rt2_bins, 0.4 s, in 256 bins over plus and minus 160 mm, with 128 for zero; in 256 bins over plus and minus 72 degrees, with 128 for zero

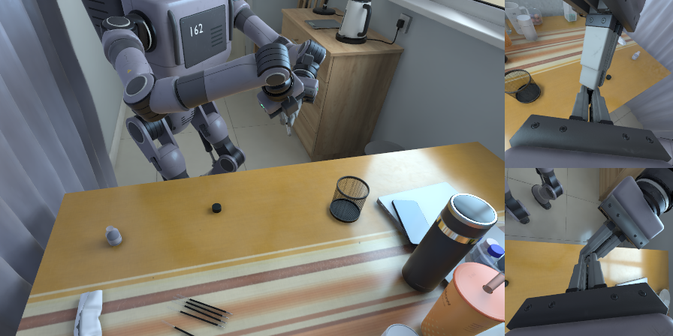R 542 -178 231, -7 56 -82, 48 74 47, 7. L 539 -158 204, 12 -81 -57, -99 -15 1, 10. Camera 811 -779 624, -39 64 -66, 84 54 3

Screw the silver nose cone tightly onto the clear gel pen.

0 128 128 128 107 167 58 255 128 128 128 128 128 128 254
